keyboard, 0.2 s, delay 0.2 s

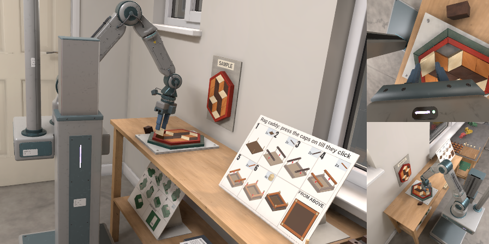R -61 502 1671, -17 98 -8, 52 15 84, 38. Base. Camera 585, 2 27 96, 100 -9 0

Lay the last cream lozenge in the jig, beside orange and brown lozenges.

> f1 x9
